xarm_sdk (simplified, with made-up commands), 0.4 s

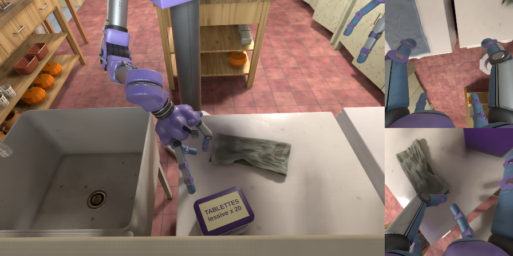R 669 -370 72, 33 35 -88, -53 -71 -47, 18, tips 0 -19 179, 146 0 158, 0 19 179, -145 0 159. L 789 221 288, 10 10 -99, 2 -99 -10, 195, tips 0 110 179, 110 0 179, 0 -110 179, -110 0 179. Camera 994 -575 643, -55 32 -77, 54 84 -4
right.set_servo_cartesian([669.4, -370.3, 71.5, -151.8, -2.8, -38.1])
right.set_gripper_position(79)
right.move_thumb(0.0, -18.9, 178.6)
right.move_index(145.9, 0.0, 157.5)
right.move_middle(-0.2, 18.9, 179.2)
right.move_ring(-144.6, 0.0, 158.9)
left.set_servo_cartesian([789.5, 221.3, 288.5, -174.1, -5.9, 0.5])
left.set_gripper_position(850)
left.move_thumb(0.0, 109.8, 178.8)
left.move_index(109.9, 0.0, 178.8)
left.move_middle(0.0, -109.8, 178.8)
left.move_ring(-109.9, 0.0, 178.8)

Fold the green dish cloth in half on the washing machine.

right.set_servo_cartesian([664.0, -374.0, 76.8, -152.1, -3.4, -37.1])
right.set_gripper_position(235)
right.move_thumb(0.0, -41.9, 178.6)
right.move_index(146.0, 0.0, 157.4)
right.move_middle(-0.2, 42.9, 179.2)
right.move_ring(-147.1, 0.0, 157.1)
left.set_servo_cartesian([789.5, 221.0, 288.5, -174.1, -5.9, 0.5])
